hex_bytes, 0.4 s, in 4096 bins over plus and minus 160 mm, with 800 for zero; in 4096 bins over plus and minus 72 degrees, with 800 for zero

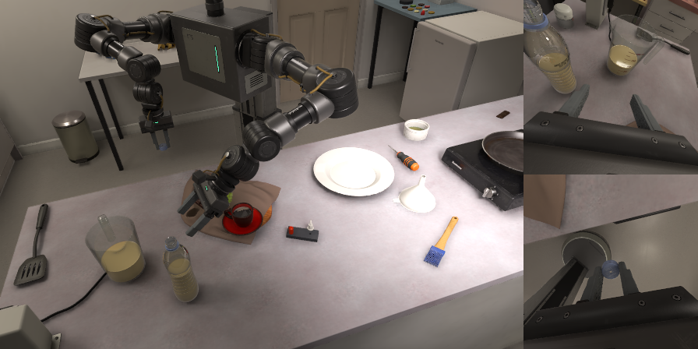R -406 708 1098, 0 100 0, -95 0 -30, 29. L -235 663 661, -72 64 -28, -41 -6 91, 74. Base. Camera 796, -4 62 78, 100 6 0

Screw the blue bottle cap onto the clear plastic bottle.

800800800800800800C3E77C50D6E77BD9B584C465800800800
